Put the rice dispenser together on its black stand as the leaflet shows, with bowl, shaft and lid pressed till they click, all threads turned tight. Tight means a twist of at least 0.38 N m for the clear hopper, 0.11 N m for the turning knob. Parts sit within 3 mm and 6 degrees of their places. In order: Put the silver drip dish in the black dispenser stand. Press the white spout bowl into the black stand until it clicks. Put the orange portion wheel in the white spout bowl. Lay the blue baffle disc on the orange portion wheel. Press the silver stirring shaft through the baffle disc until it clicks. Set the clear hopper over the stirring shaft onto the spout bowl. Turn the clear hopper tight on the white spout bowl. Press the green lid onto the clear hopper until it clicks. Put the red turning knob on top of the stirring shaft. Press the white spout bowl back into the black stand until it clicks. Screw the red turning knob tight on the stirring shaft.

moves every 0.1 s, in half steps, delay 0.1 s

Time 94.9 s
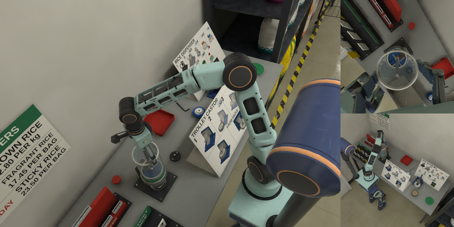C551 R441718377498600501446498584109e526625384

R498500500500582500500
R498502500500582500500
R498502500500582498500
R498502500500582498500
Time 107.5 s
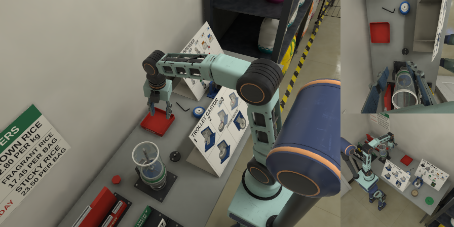C551 R459703419489599505596512473056e536617365

R551514600512502513500
R552514596512502511500
R552514596514500511500
R552514594516500509500
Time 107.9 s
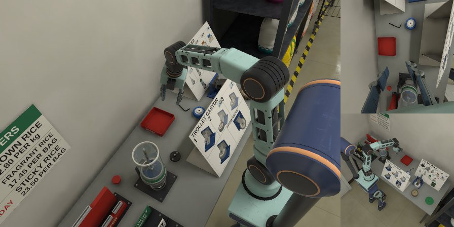C551 R470706440480597513594523474056e539617367

R558514598516502509500
R558514596519502508500
R560514594519502506500
R561514590520502504500
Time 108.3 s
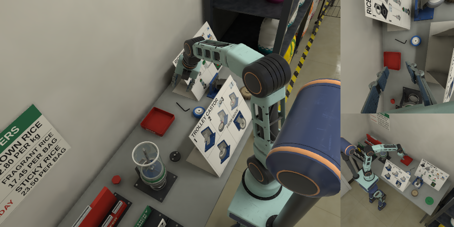C551 R482710461473593525592532478056e541617370

R563514591520502504500
R565516591520504502500
R567516589518504500500
R568518585517504495500
